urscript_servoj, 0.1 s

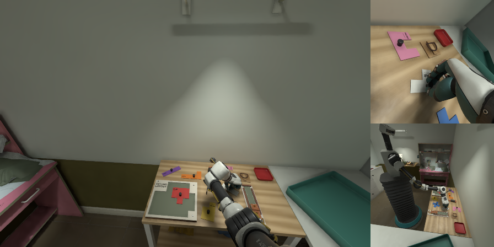R joints 27 25 44 -16 -73 92, 434 -583 23, 0 0 -100, -17 -99 0, 10, tips 15 32 124, 24 57 126, 6 58 126, -10 40 66, -21 39 59. Torso joints 447. Base. Head -31 29. Camera 70 -52 777, 75 -45 -48, -52 -86 0
servoj([0.4797, 0.4399, 0.7649, -0.2779, -1.2680, 1.6137])
rq_move(228)
set_thumb([0.015, 0.032, 0.124])
set_index([0.024, 0.057, 0.126])
set_middle([0.006, 0.058, 0.126])
set_ring([-0.010, 0.040, 0.066])
set_little([-0.021, 0.039, 0.059])
set_torso([0.447])
set_base([0.000, 0.000, 0.0000])
set_head([-0.5418, 0.4986])

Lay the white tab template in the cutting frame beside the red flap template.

rq_move(255)
set_thumb([0.015, 0.035, 0.123])
set_index([0.023, 0.055, 0.125])
set_middle([0.006, 0.057, 0.125])
